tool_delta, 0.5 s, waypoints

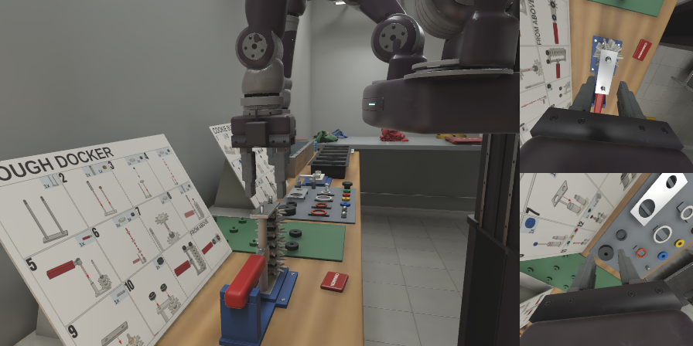R 54 168 1040, 0 100 1, 82 0 57, 41. L 7 141 569, 2 100 0, 96 -2 -27, 42. Base. Camera 326, 0 19 98, 100 2 0

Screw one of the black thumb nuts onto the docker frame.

R369414540500500438500 L327531446491509500500 B500500500
